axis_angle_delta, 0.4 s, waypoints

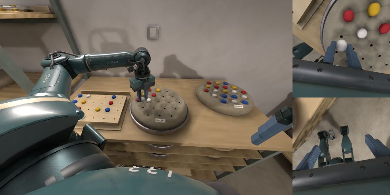R 323 -141 272, 0 0 -100, 0 -100 0, 110. L 401 297 141, -1 0 -100, 92 -39 -1, 26. Base. Head 36 40. Camera 98 51 474, 62 45 -64, 59 -80 0

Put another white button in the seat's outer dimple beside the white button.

right position: 0.0 0.0 0.0
left position: -0.1 0.0 -1.7; rotation: -0.28 -0.28 -0.92 0.5; gripper: 0.0
base: 0.0 0.0 0.0
